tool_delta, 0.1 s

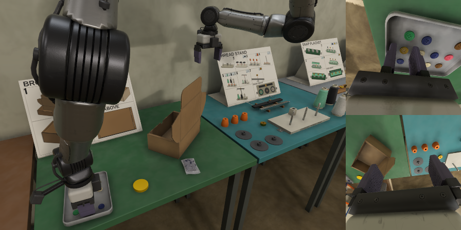R 154 242 974, 0 100 0, 89 0 46, 94. L -243 516 418, 0 100 0, -36 0 93, 28. Base. Camera 541, 0 48 88, 100 0 0

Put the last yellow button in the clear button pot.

R500500500 L500500506 B500500500
